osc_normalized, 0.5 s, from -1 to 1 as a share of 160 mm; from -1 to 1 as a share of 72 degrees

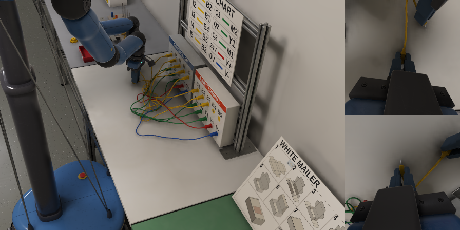R 405 172 31, -4 3 -100, 69 72 0, 11. L 449 275 23, -7 -56 -83, -99 12 0, 11. Base. Camera -97 -1372 1182, 32 69 -65, 92 -38 5

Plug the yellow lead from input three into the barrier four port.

[-0.019, -0.047, 0.171, 0.033, 0.029, -0.083, 1.00, 0.000, 0.000, 0.000, 0.000, 0.000, 0.000, 1.00, 0.000, 0.000, 0.000]
